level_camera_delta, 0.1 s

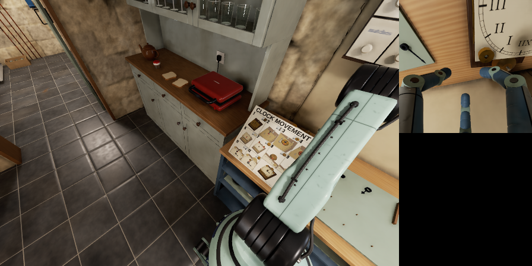R 675 604 488, 22 96 16, 5 -17 98, 58, tips 0 -37 146, 32 18 147, -32 18 146. Base. Camera 1529, 0 75 66, 100 0 0

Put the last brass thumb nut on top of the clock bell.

R518502450506506491500t500500500i500501500m500500500 B500500500
